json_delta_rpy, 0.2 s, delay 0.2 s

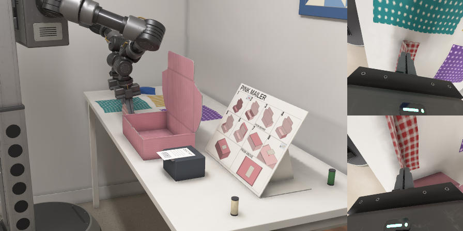R 375 -252 852, 14 -4 -99, 96 -26 15, 2. L 425 -69 850, 15 -4 -99, 95 -25 15, 2. Base. Camera -465 -1983 1412, 50 81 -29, 85 -52 1

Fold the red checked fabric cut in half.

{"right": {"position": {"x": -12.9, "y": 3.0, "z": -9.5}, "rotation": {"roll": -0.7, "pitch": -2.0, "yaw": 0.0}, "grip": 0.03}, "left": {"position": {"x": -12.2, "y": 3.8, "z": -9.3}, "rotation": {"roll": -0.4, "pitch": -2.3, "yaw": 0.0}}}
